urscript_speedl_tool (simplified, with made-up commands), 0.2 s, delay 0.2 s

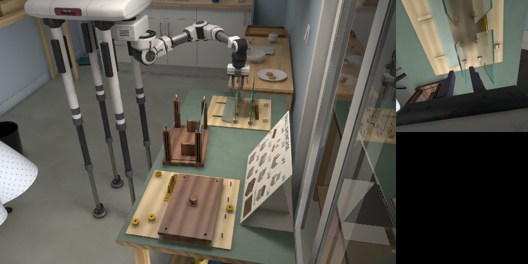R 196 765 1593, 0 100 0, 98 0 -19, 34. Base. Camera 965, -1 55 84, 100 1 0

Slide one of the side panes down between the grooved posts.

speedl(in_tool([-0.001, -0.006, 0.103, -0.03, 0.00, 0.00]), a=5)
rq_move(177)
set_base([0.000, 0.000, 0.00])
